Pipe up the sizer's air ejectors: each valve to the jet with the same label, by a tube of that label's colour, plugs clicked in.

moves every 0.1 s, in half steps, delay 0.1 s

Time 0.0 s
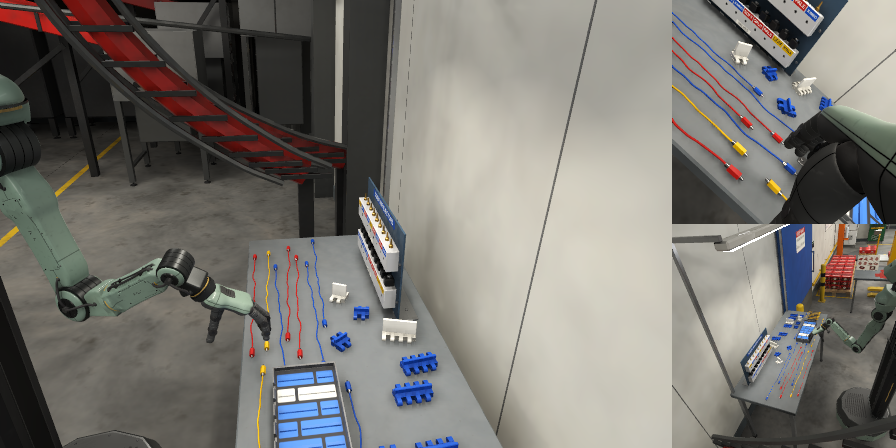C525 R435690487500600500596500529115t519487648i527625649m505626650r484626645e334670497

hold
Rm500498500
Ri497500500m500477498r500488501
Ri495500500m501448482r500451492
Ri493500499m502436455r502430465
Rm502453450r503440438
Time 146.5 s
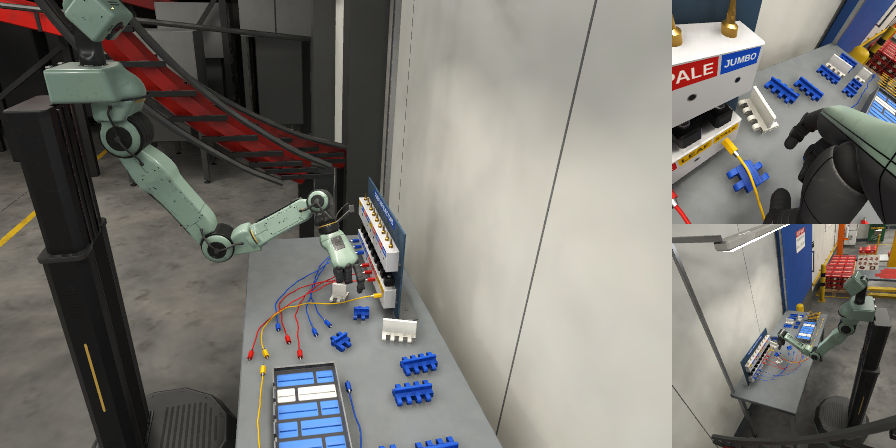C525 R509688547504598518545515412033t522533629i529619642m508552590r487548580e410662560

R486492390492450532500i500504500
R484494386492450530500i500504500
R482496384492448530500i500505500
R478500382494448528500
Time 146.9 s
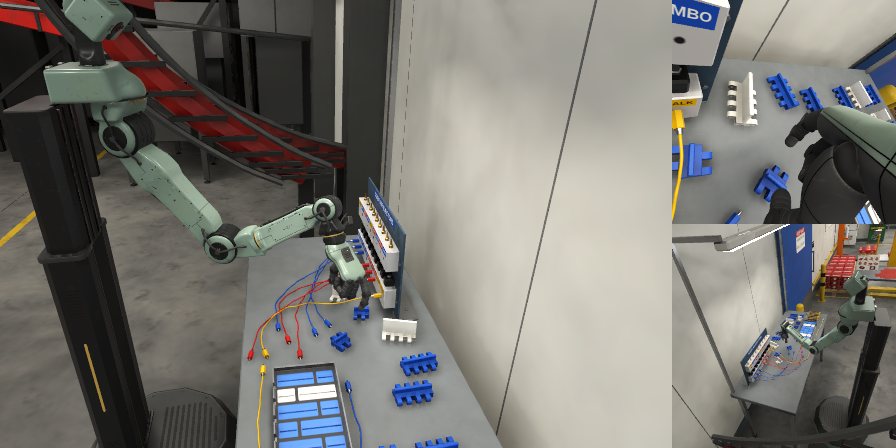C525 R504686519472596506573526436036t522533629i529625643m508552590r487548580e418656545

R478502382496448526500i500504500
R476506382498450524500i500504500
R472508382500450520500i500504500
R468510382500450518500i500504499
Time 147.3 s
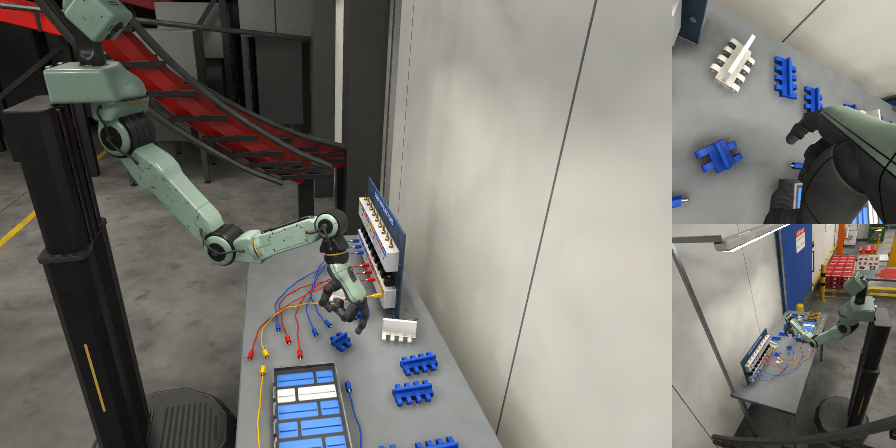C525 R498687492454588490585541467039t522533629i529631643m508552590r487548580e421649532

R466510384502452518500i500505499
R466508390502454516500i500505499
R465506402502458512500
R471506426502468508500i500504499
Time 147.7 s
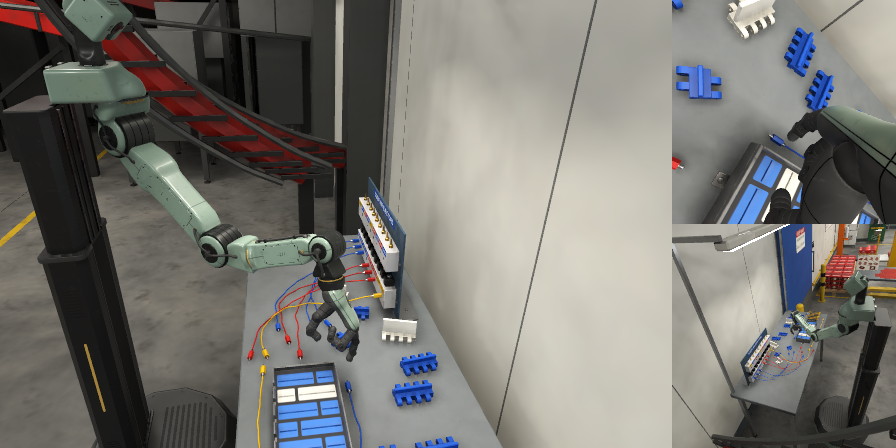C525 R490689467450582474585552499042t522533629i529637642m508552590r487548580e421643518

R479504450500478504500i500504499
R488502476500488502500i500504499
Ri501504498
Ri501505498
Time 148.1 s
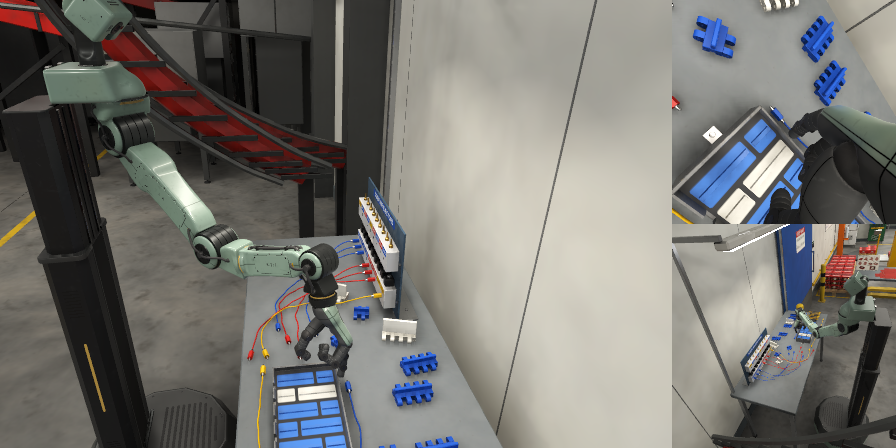C525 R486690457451581468583555512045t522533629i530642640m508552590r487548580e420641515

Ri501505498
hold
Ri500504497
hold
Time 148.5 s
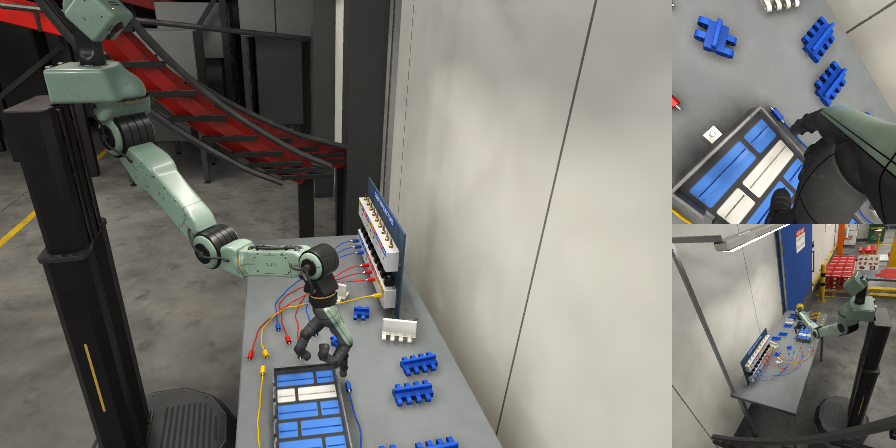C525 R486690457451581468583555512047t522533629i531648638m508552590r487548580e420641515

Ri500503498
R500502500i500501500
R500516498
R500534496
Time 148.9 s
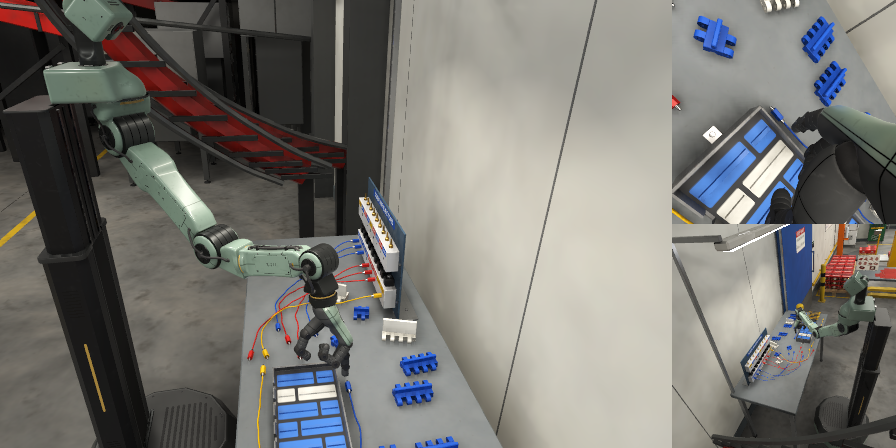C525 R486690457451581467583555512049t522533629i531651636m508552590r487548580e420641515

R500544498
R500546500i500501500
R500542500
R500536500i500501499
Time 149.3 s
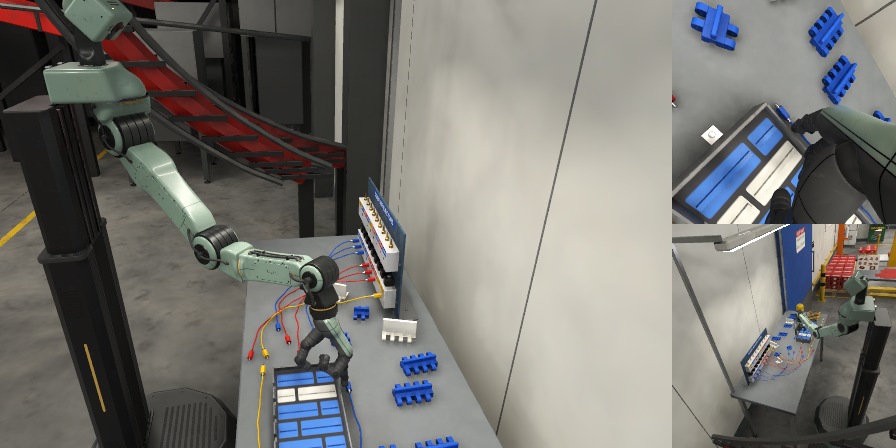C525 R486699457451581468583555512049t522533629i531651636m508552590r487548580e420642515

R500530500498500498500
R502524502i500502498
R514514506i500504497
R526504510
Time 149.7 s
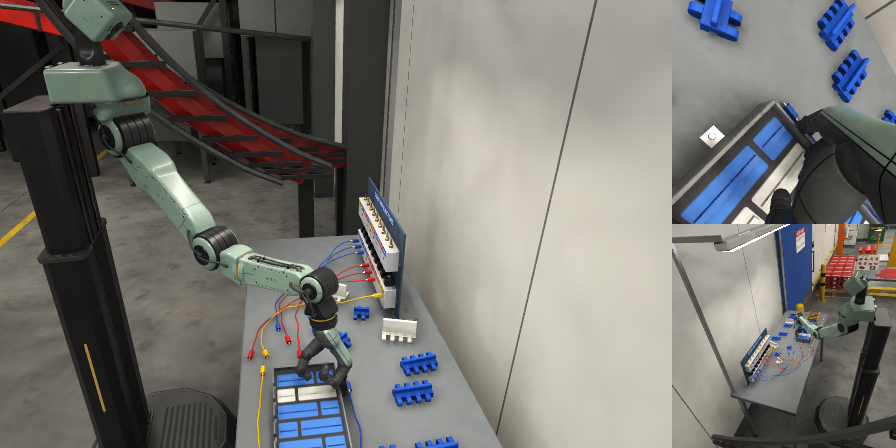C525 R486706457451581467583554511048t522533629i530648638m508552590r487548580e419643515

R532498512
R532500512
R532500510
R530496510
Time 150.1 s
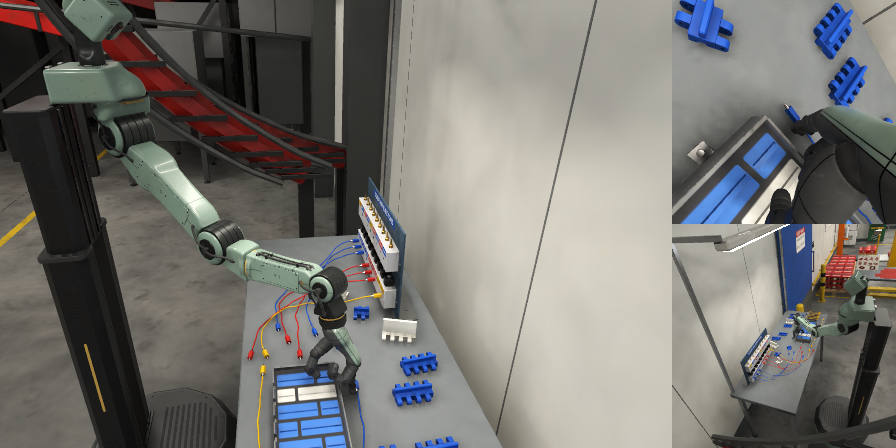C525 R493706459451581467583554511049t522533629i530649637m508552590r487548580e424638515

R518484508
R506468504
R498462500
R494464498
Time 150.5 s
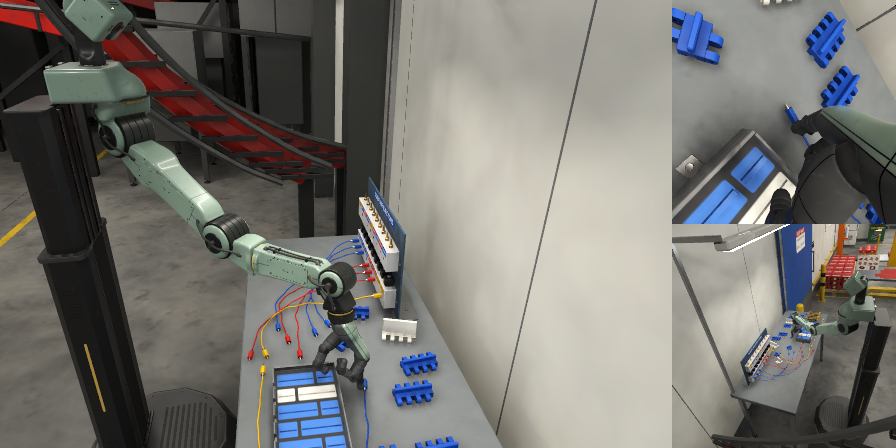C525 R497703460451581467583554511049t522533629i530650637m508552590r487548580e427634516

R494480498
hold
R500498500
hold
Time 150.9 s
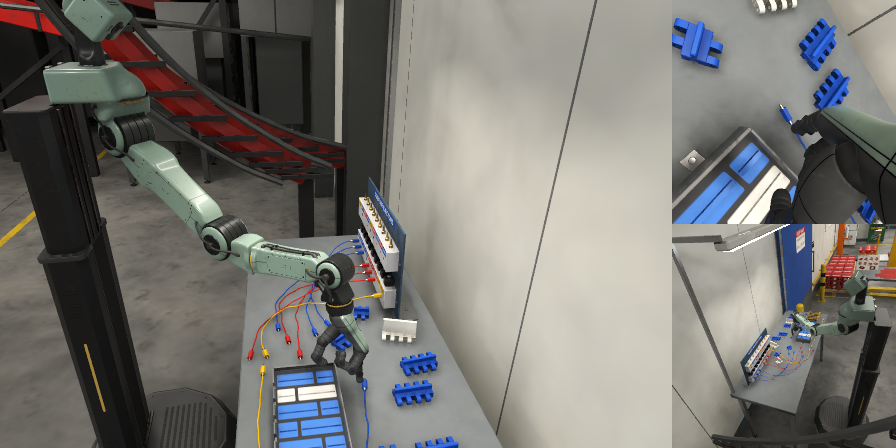C525 R496698460452581467583554511049t522533629i530650637m508552590r487548580e426635516

hold
hold
R506502500504506496500i489472513
R510504500506512490500i489469513
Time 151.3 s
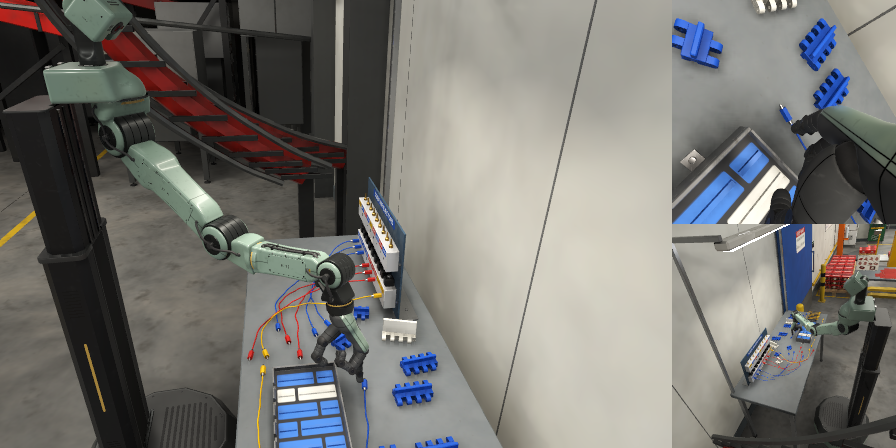C525 R496698460452581468583554511048t522533629i530649637m508552590r487548580e426635516

R512504500508514486500i492471510
R510504502508514486500i498485503
R510500502508516486500i500490500
R512502502508516486500i500490500
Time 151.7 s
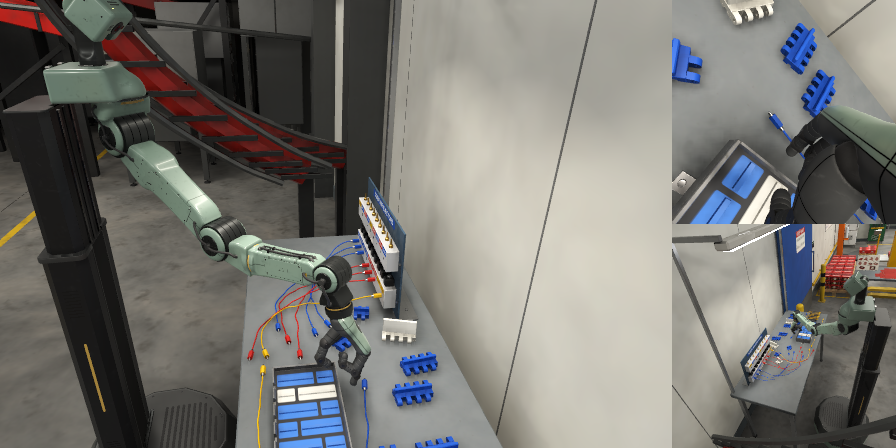C525 R499699461457587478589545505031t522533629i519614650m508552590r487548580e425635514

R514502500508514486500i500490500
R512500500508514488500i500490496
R512500500508516488500i500489490
R512500500510516486500i502490485
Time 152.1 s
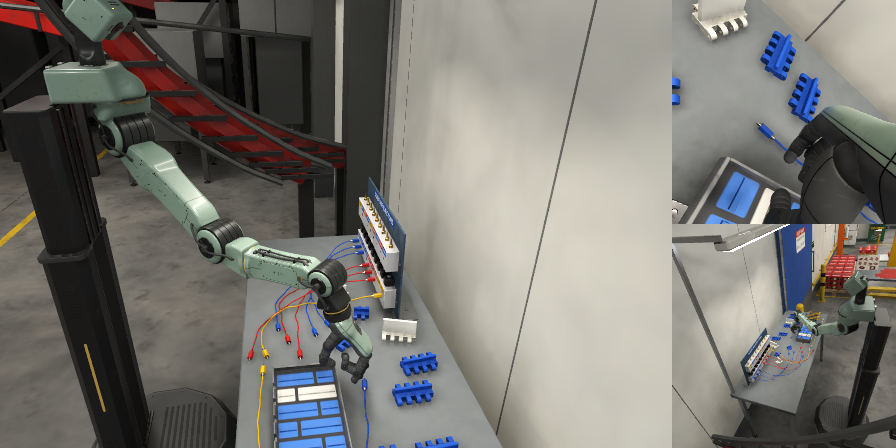C525 R502699461463592488593536496024t522533629i519600648m508552590r487548580e424636513

R512502500510516486500i502491485
R512502498508514488500i502491490
R512502500508514488500i502491496
R512502500510516488500t500499500i500501501
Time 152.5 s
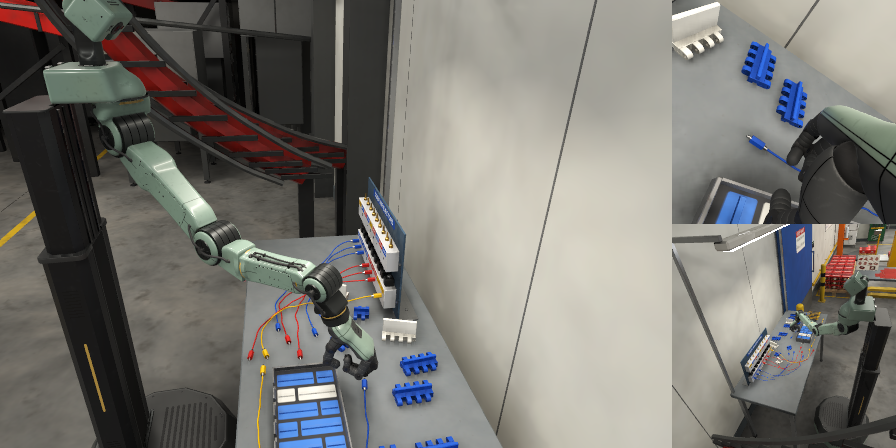C525 R505700462472596498595528488017t522533629i522587631m508552590r487548580e422637511

R512504500510516488500t501506498i501497498m500500497r500501498
R512504498510514488500t500498500i500497499m500501500r500501500
R510504496510514488500t500498499
R510504496510516488500t500504498i501491497m500500498r500500498
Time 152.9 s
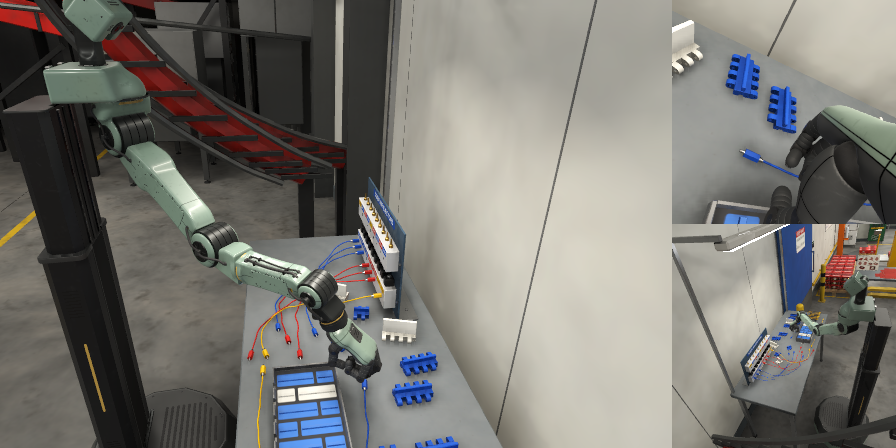C525 R508700462481598509595521479014t522534628i523583630m508553589r487549579e421637510

R510504498510516488500t500500501i500499500m500500501r500500501
R510504498510516488500t500502500i500497500m500499500r500499500
R512502496510516488500t500497501i500502502m500500502r500500502
R510504494510514488500i500501501
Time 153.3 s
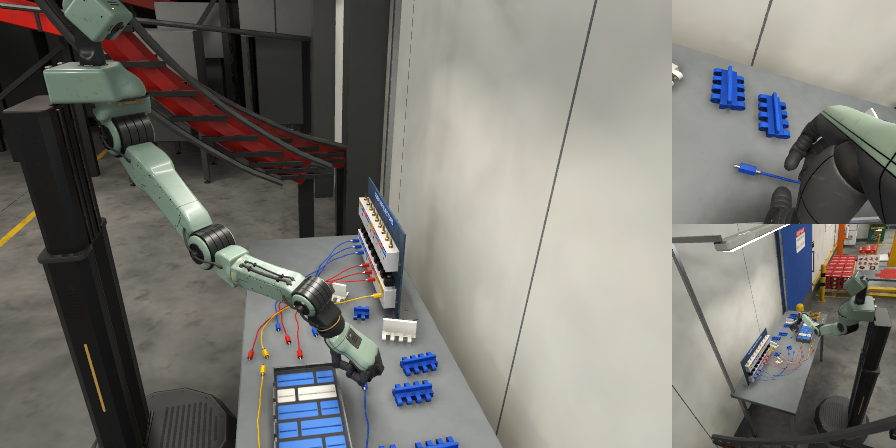C525 R511701462491598518594515468011t522535628i523579630m508552589r487548579e419639509

R508504494510514490500t500498501
R508502494512516490500
R510500494510516490500
R508502496508514490500
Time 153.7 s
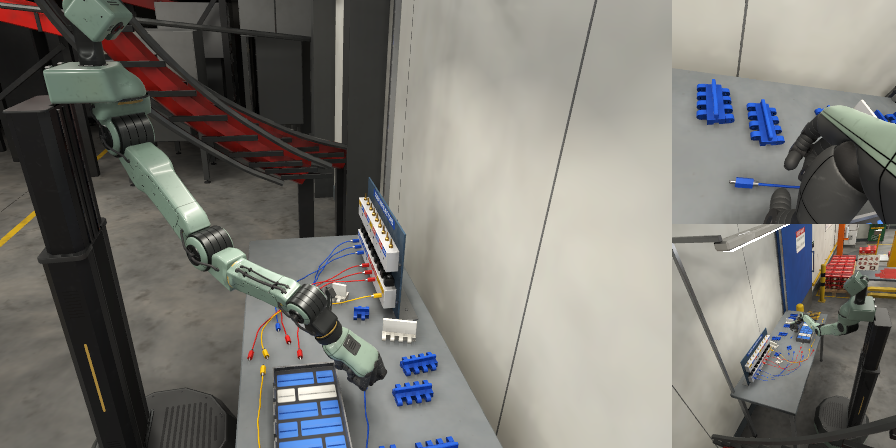C525 R514702460502596528590510457014t522533629i523580630m508553590r487549580e417639508

R504502498506508494500
hold
hold
hold
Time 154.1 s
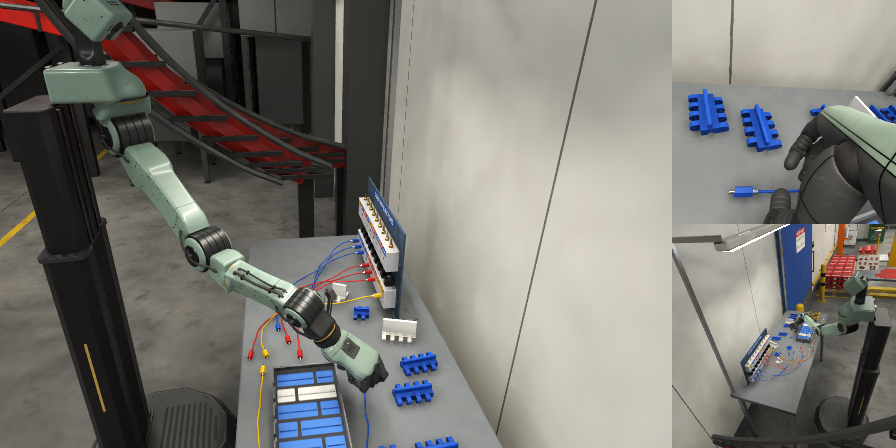C525 R515702460506595530588509454014t522533629i523580630m508553590r487549580e417639508

R504518510
R510538522
R514552530
R516556532498498500500
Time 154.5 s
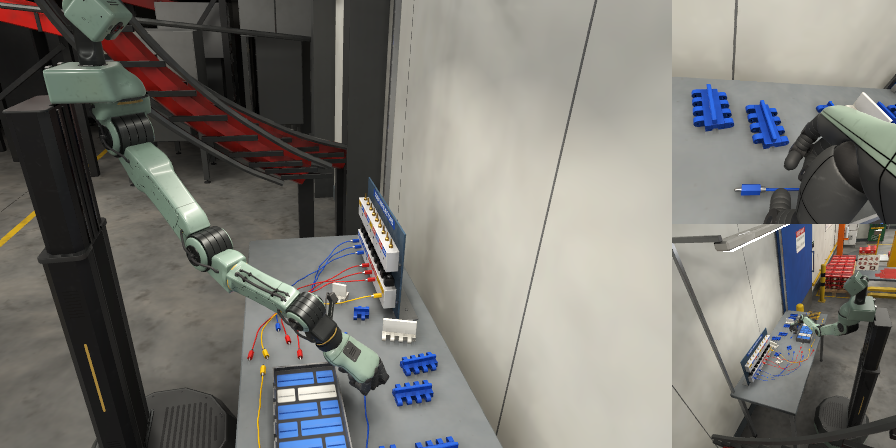C525 R516707463506595530589509454014t522533629i523580630m508553590r487549580e417640509

R514552528
R510542520
R506532512
R504524506
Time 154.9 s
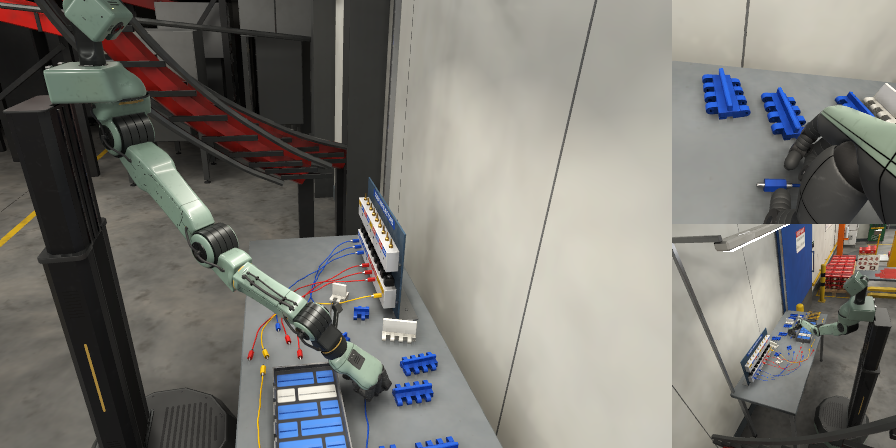C525 R519718469505595530589509455014t522533629i523580630m508553590r487549580e420638510

hold
R500504500
hold
hold
Rt500502500i500498500
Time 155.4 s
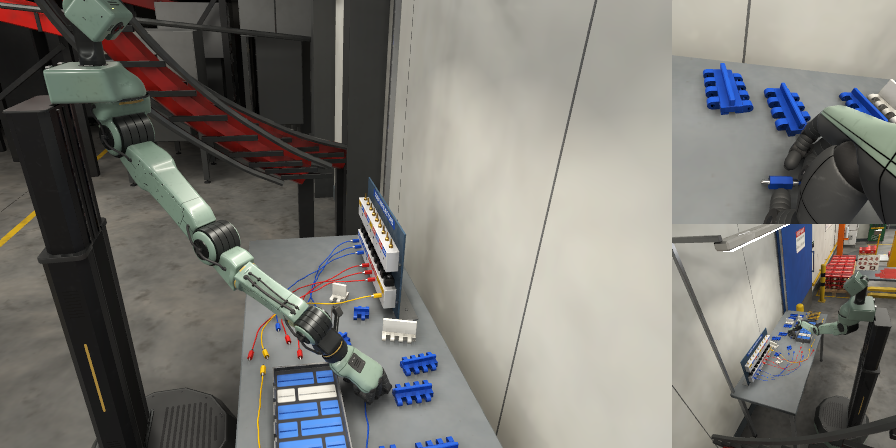C525 R519721469506595530589509455014t522533629i523580630m508553590r487549580e422636510

Rt500505500i500495500
hold
Ri501495500
Ri501495500
Rt500501500i501495500
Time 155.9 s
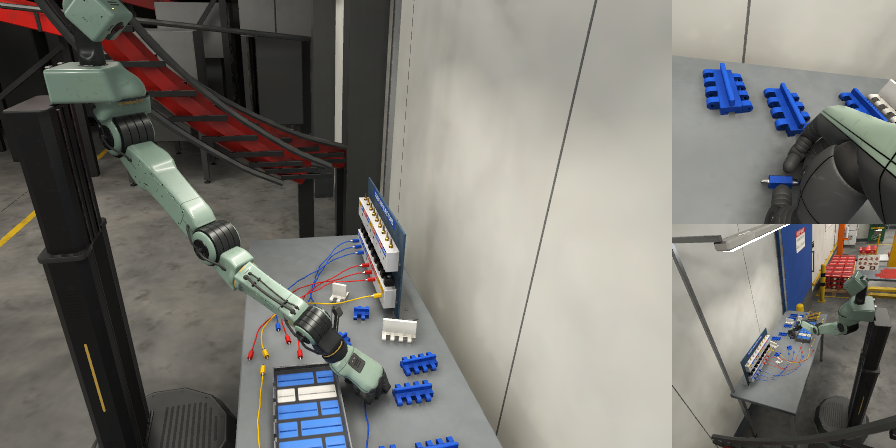C525 R519721469506595530589509455007t522538629i524575630m508553590r487549580e422636510

Rt500502500i500495500
Rt500502500i500495500
Rt500500499i500499499
Rt500502498i500498498m500500498r500500498
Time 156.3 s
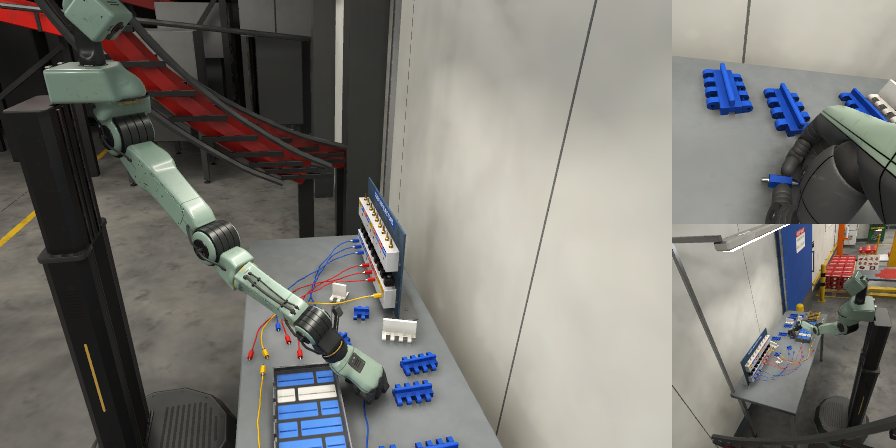C525 R519721469506595530589509455003t522539629i524570631m508553590r487549580e422636510

R500498500m500500496r500500497
R502478500t500503499i500496499r500500496
R500456500502500498500t500503499m500500496r500500497
R494432498508498498500t501504499i501496499m500500497r500501497
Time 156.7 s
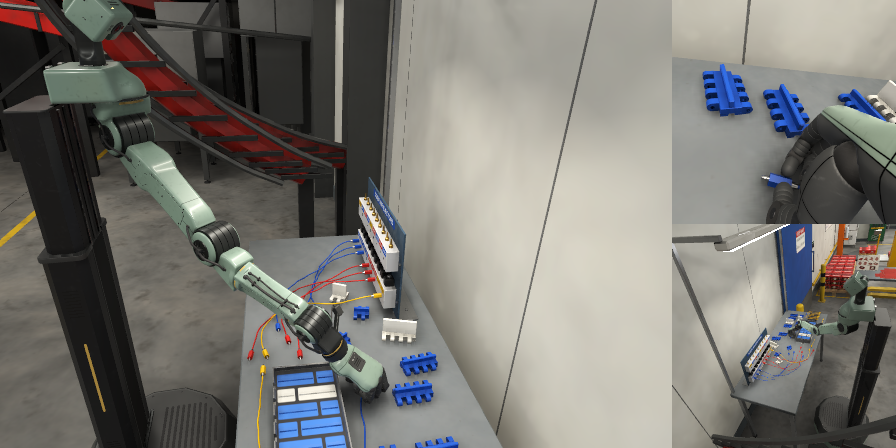C525 R520717469506595530589508455001t522540628i525568630m508553586r487549576e420639511

R488412496514496496500t501505498i501495498m500500497r500501497
R480392498520492492500t501506498i501494497m500500497
R474382498524490490500t501507498i501493497r500500498
R476376496524492488500t501508497m500500498r500500498
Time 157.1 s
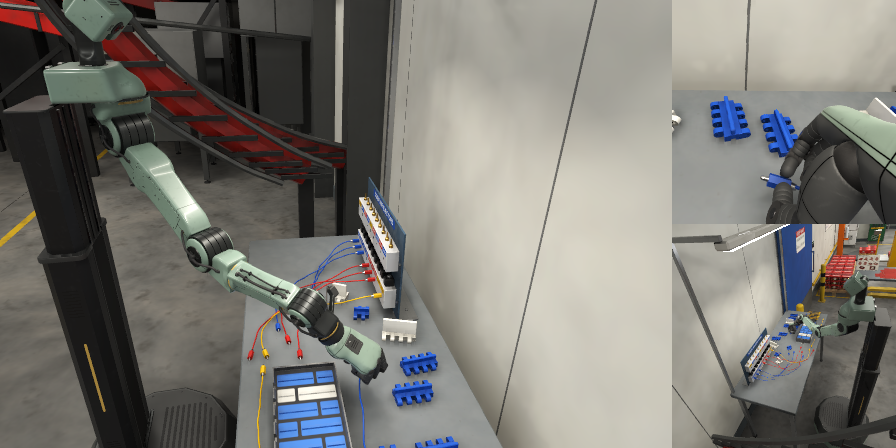C525 R516697469509591540591509459001t522540628i525568630m508553582r487550573e415642508

R482374494524496486500t501509496i502492496m500500498
R492374488524504482500t501510496i502491496r500501498
R502374482526514480500
R506376480526518480500t501511495i501490495m500501498r500501498
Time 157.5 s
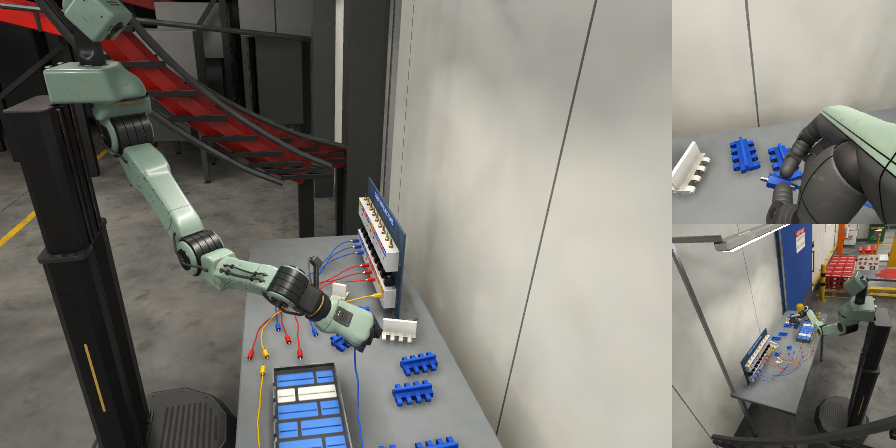C525 R514669467520582554591504460001t522540629i525567631m508553580r486550571e412640503

R508374480526518480500
R502376482526516480500t502512494i502489493m500501498r500500498
R496376484526514480500
R490376488526512482500m500500498r500501499
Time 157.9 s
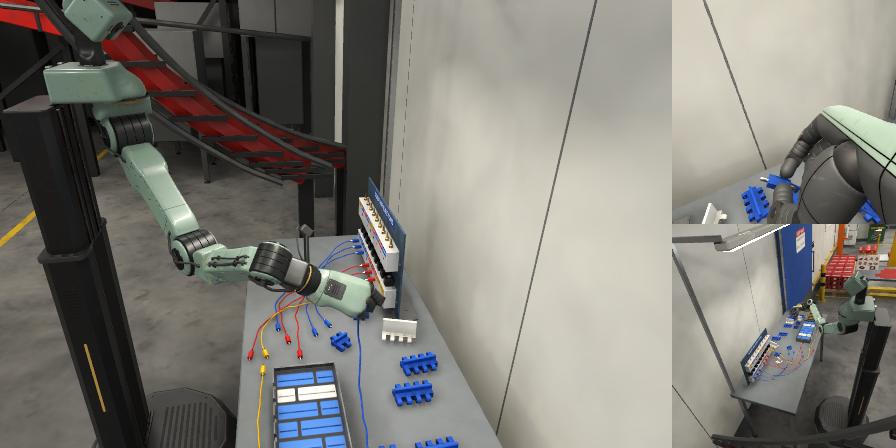C525 R516645464537568563586500449001t522540629i525567631m508554578r486551569e411637499

R486378492526512482500
R482378496526510482500
R478384498524506482500
R478392500520504484500
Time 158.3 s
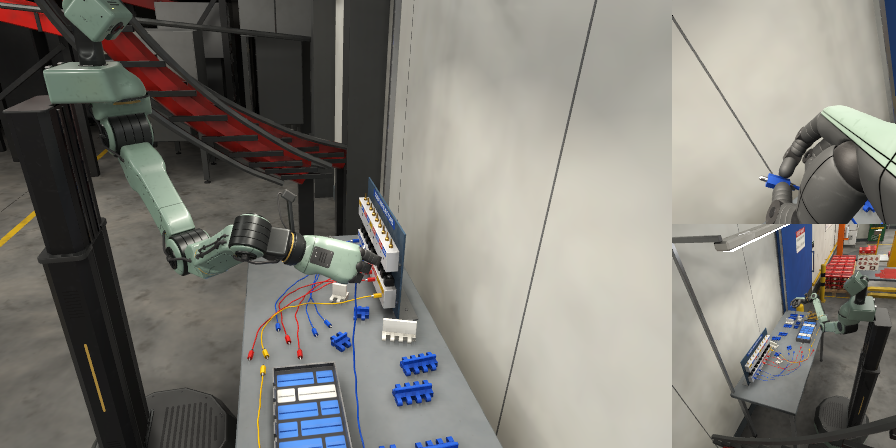C525 R513617462551549571581500442001t523540629i526567631m508554576r486552568e409634495

R482404500518502488500
R488414500516502490500
R494424500512500492500
R498432500508500492500
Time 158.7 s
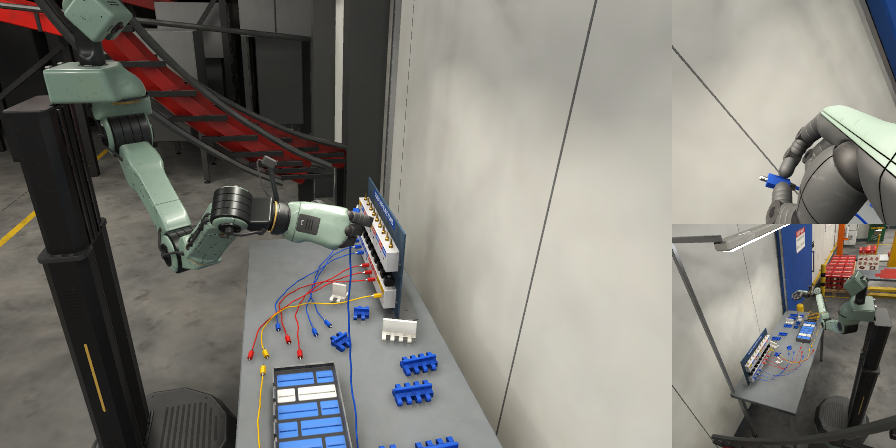C525 R509592462557533575579500439001t523540629i526567631m508554576r486552568e409628490

R500438500508500494500
R500440500506500494500
R500442500506500494500
R500442500506500494500
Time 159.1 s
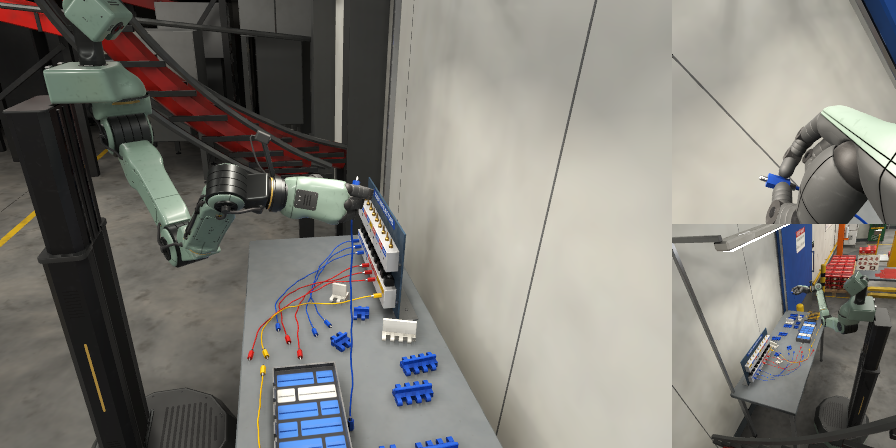C525 R509578462559526577580500439001t523540629i526567631m508554576r486552568e411622487

R498442502506500496500
R498440502506500496500
R498442502506500496500
R498448504506500496500
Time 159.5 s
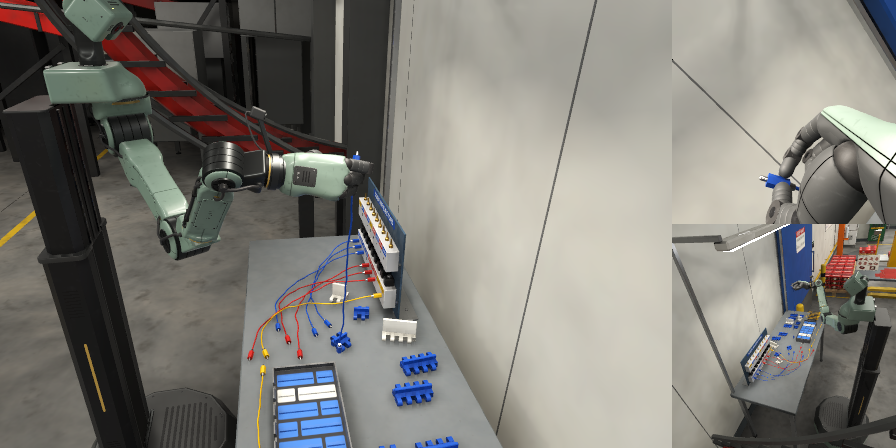C525 R509565463559521578580500440001t523540629i526567631m508554576r486552568e412616484

R496456504504500496500
R498474502
hold
hold
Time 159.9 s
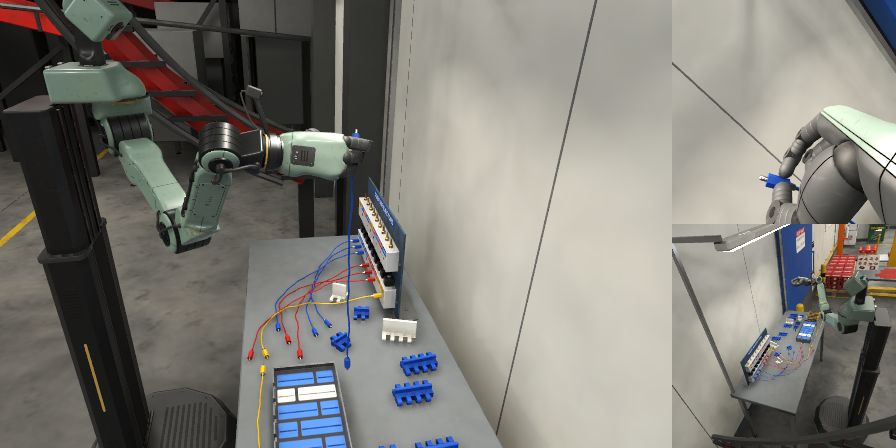C525 R509557463559518578580500440001t523540629i526567631m508554576r486552568e413613483

hold
hold
hold
hold
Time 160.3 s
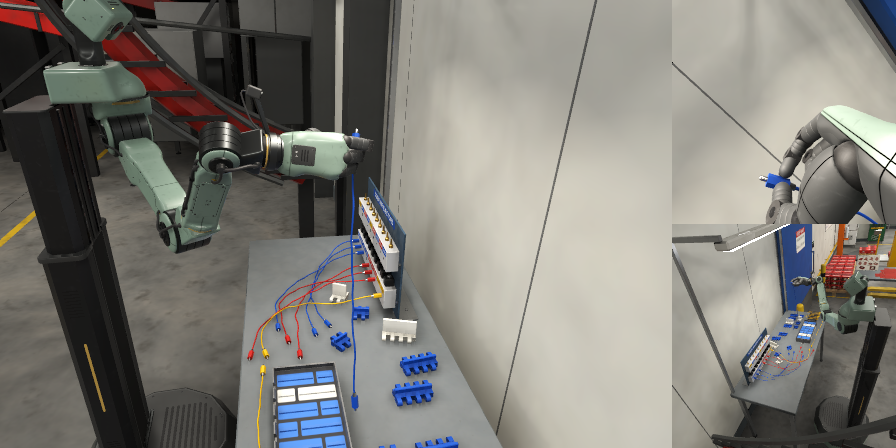C525 R509557463559518578580500440001t523540629i526567631m508554576r486552568e413613483

hold
hold
hold
hold
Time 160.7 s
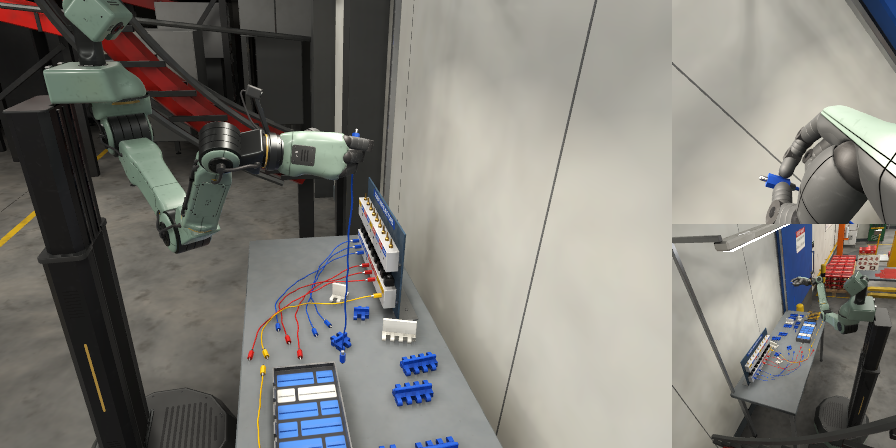C525 R509557463559518578580500440001t523540629i526567631m508554576r486552568e413613483

hold
hold
hold
hold
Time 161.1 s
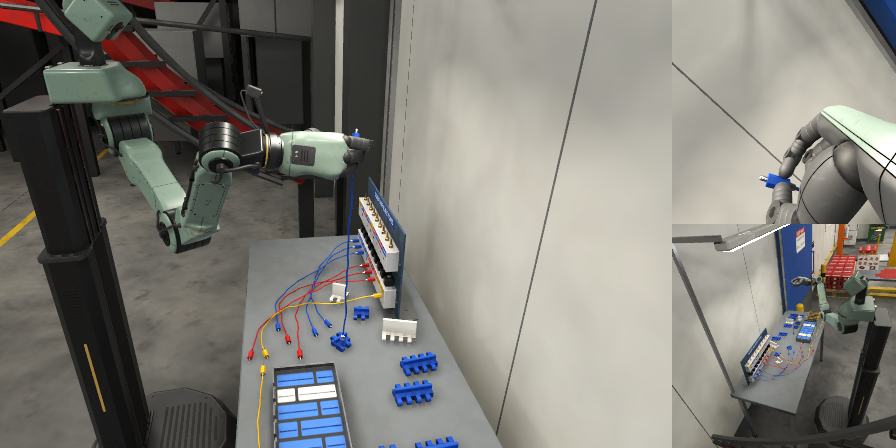C525 R509557463560518578580500440001t523540629i526567631m508554576r486552568e413613483

hold
hold
hold
hold
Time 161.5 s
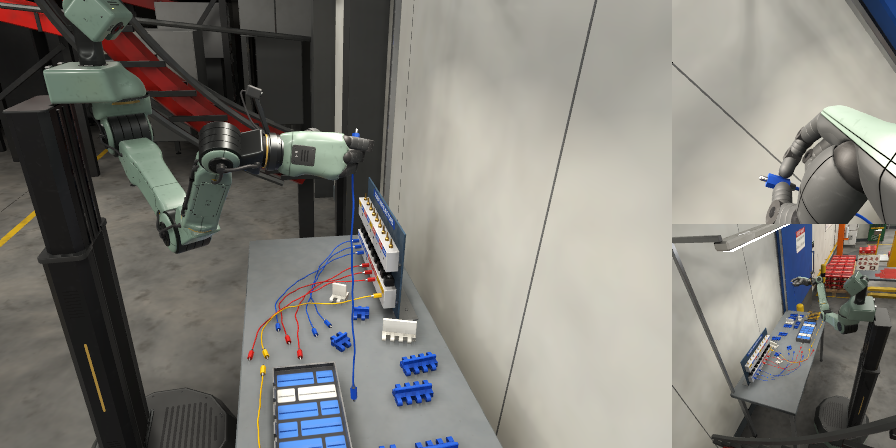C525 R509557463560518578580500440001t523540629i526567631m508554576r486552568e413613483

hold
hold
hold
hold
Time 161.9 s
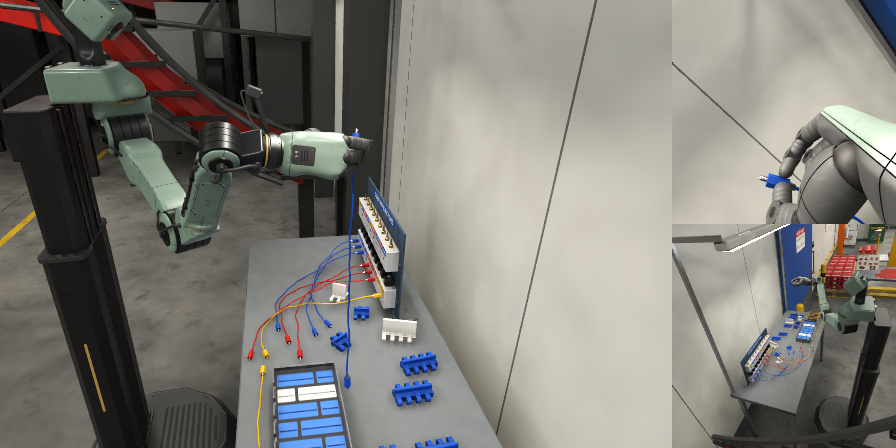C525 R509557463559518578580500440001t523540629i526567631m508554576r486552568e413613483

hold
hold
hold
hold
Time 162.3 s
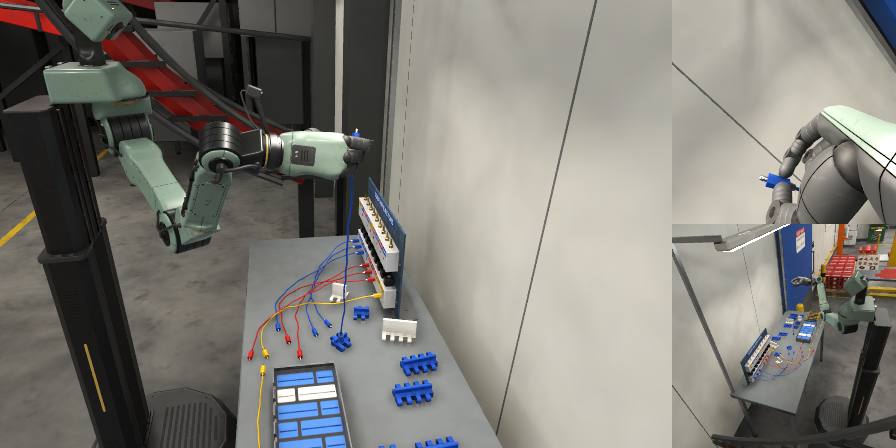C525 R509557463559518578580500440001t523540629i526567631m508554576r486552568e413613483

hold
Rt503513494i501489494r500500499
hold
hold
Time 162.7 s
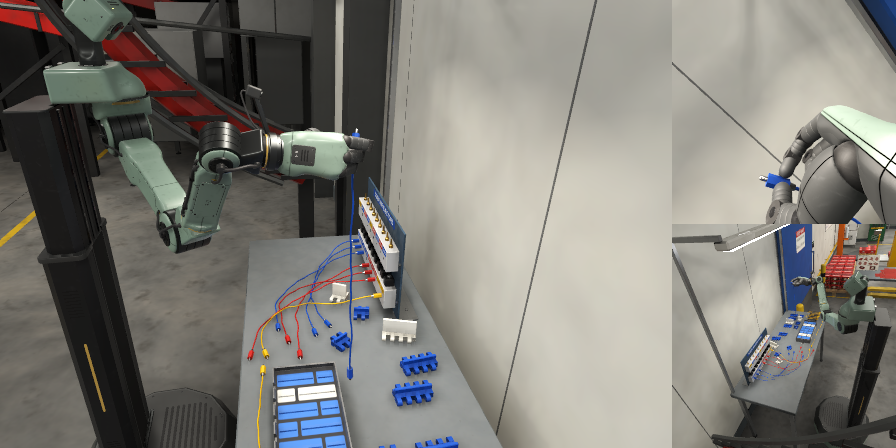C525 R509557463560518578580500440001t523540629i526567631m508554576r486552568e413613483

hold
hold
hold
hold
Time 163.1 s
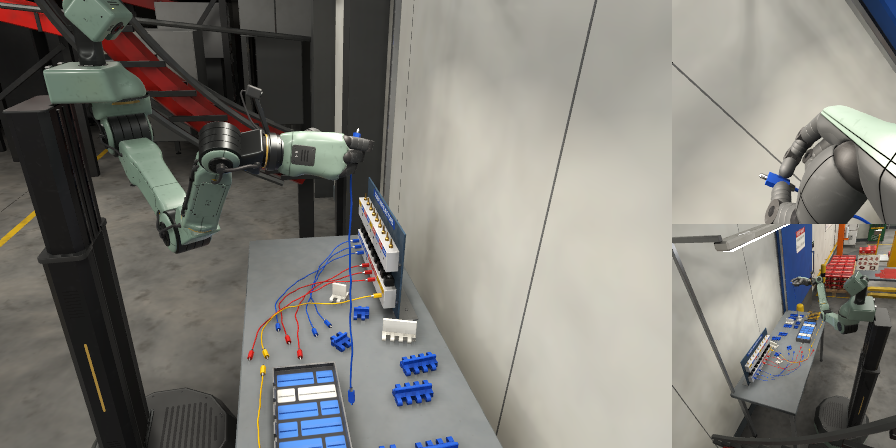C525 R509557463559518578580500440001t524540630i526567631m508554576r486552567e413613483

hold
hold
hold
hold
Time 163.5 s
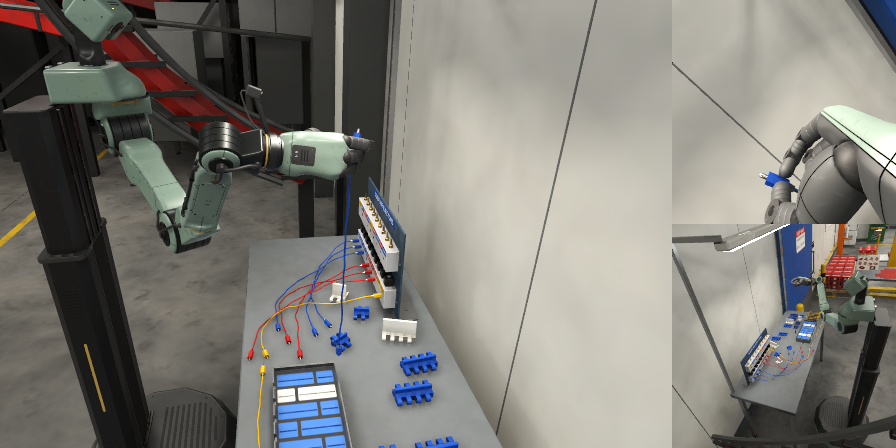C525 R509557463559518578580500440001t524541629i526567631m508554576r486552567e413613483

hold
hold
hold
hold
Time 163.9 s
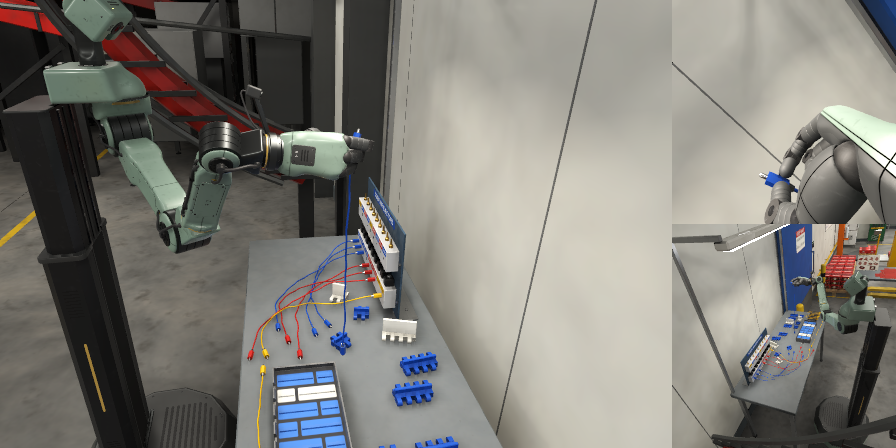C525 R509557463560518578580500440001t524541629i526567631m508554576r486552567e413613483

hold
hold
hold
hold
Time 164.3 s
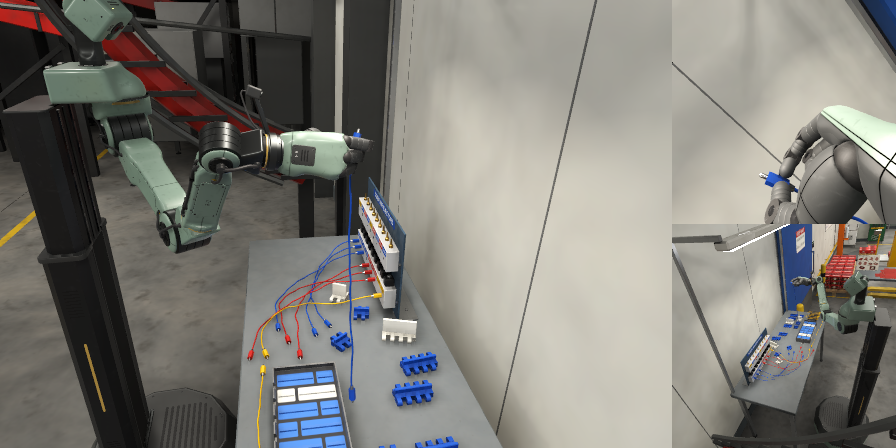C525 R509557463560518578580500440001t524541629i526567631m508554576r486552567e413613483

hold
hold
hold
hold
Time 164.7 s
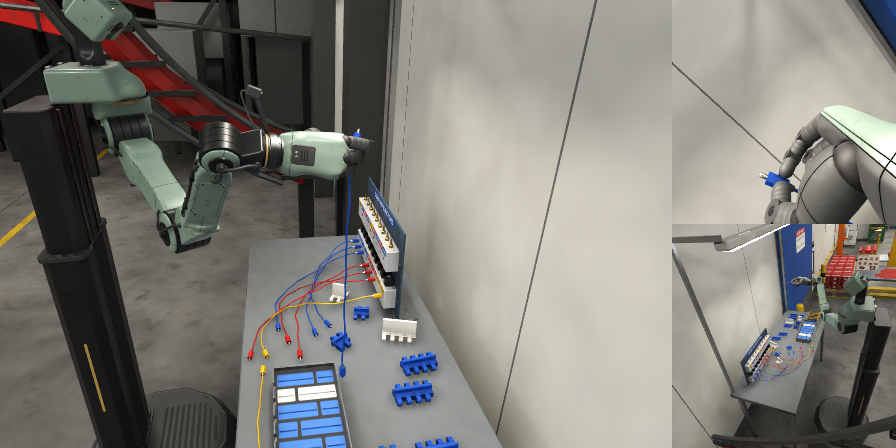C525 R509557463559518578580500440001t524541629i526567631m508554576r486552567e413613483

hold
hold
hold
hold
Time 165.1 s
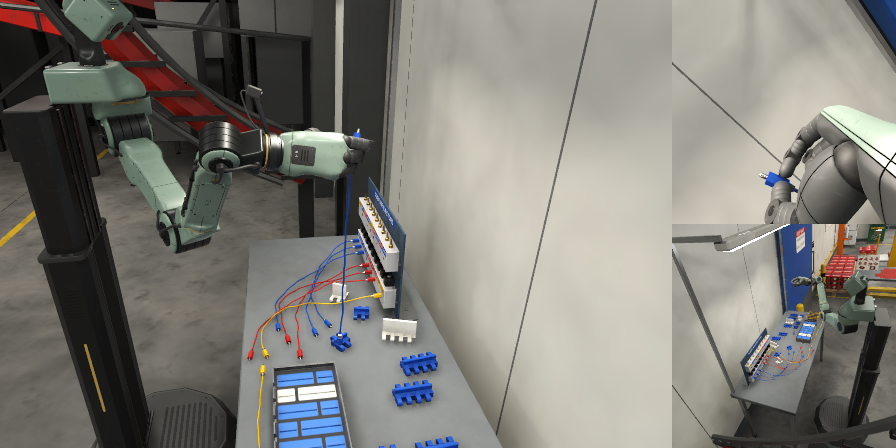C525 R509557463560518578580500440001t524541629i526567631m508554576r486552567e413613483

hold
hold
hold
hold
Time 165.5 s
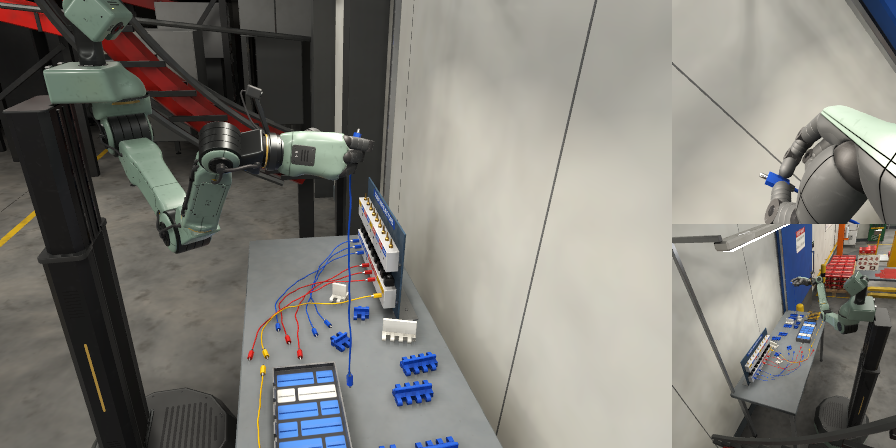C525 R509557463560518578580500440001t524541629i526567631m508554576r486552567e413613483

hold
hold
hold
hold
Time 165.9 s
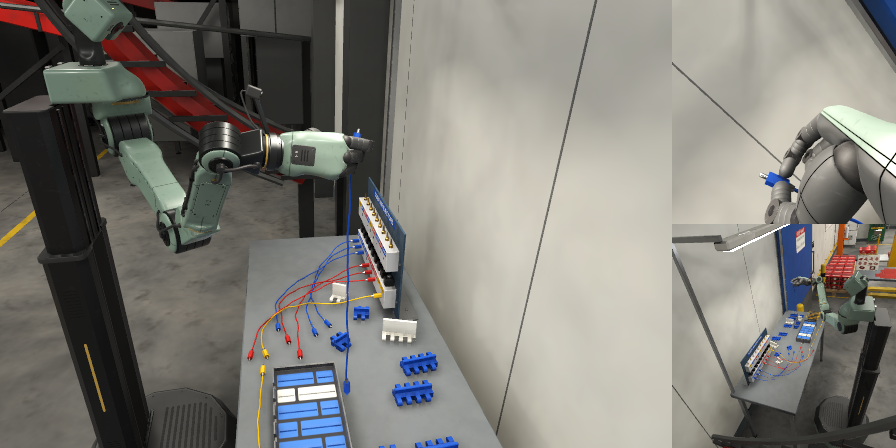C525 R509557463559518578580500440001t524541629i526567631m508554576r486552567e413613483

Rt500512493
hold
hold
hold
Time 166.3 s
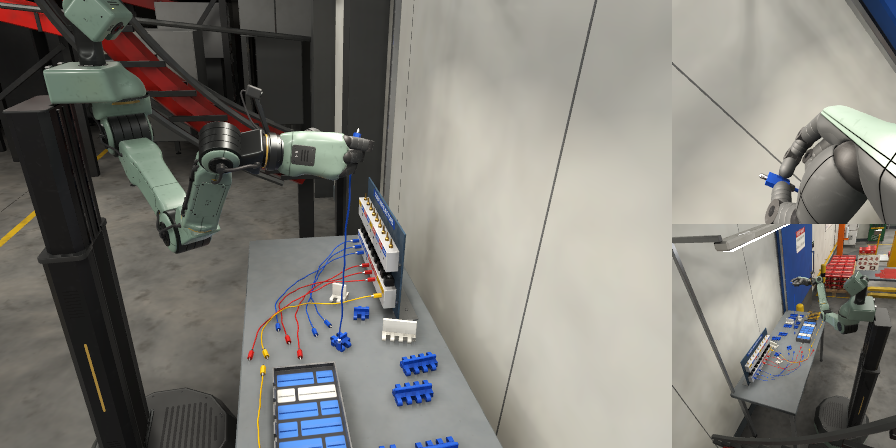C525 R509557463560518578580500440001t523541629i526567631m508554576r486552567e413613483

hold
hold
hold
hold
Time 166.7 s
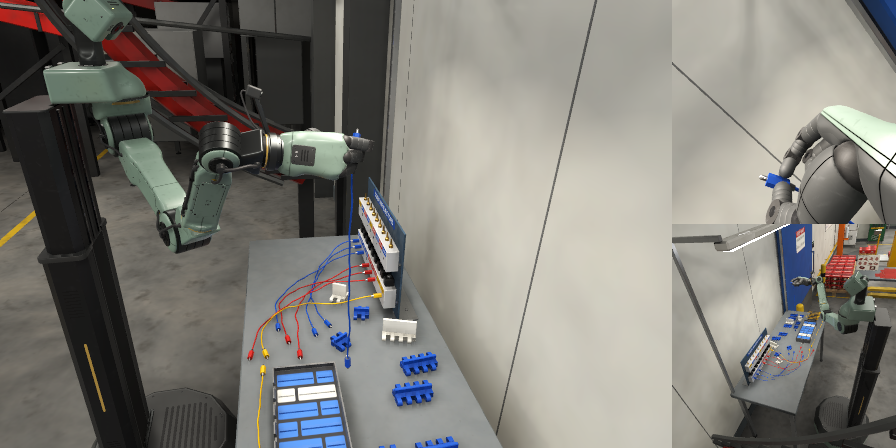C525 R509557463560518578580500440001t523541629i526567631m508554576r486552567e413613483

hold
hold
hold
hold
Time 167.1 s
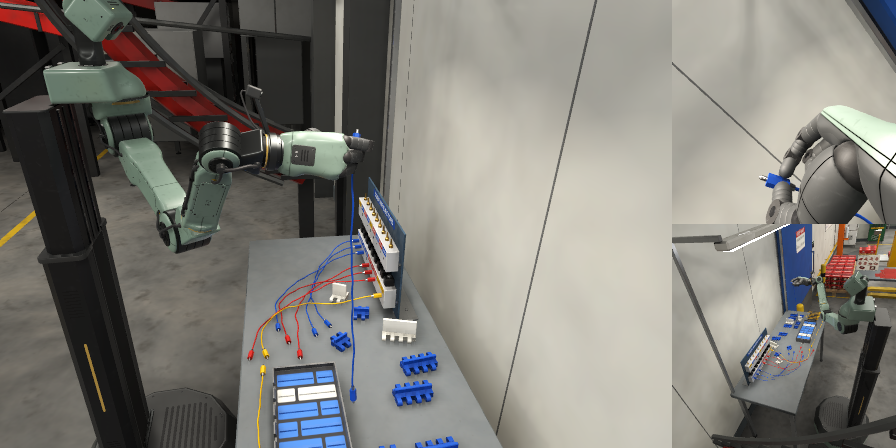C525 R509557463559518578580500440001t523541629i526567631m508554576r486552567e413613483

hold
hold
hold
hold
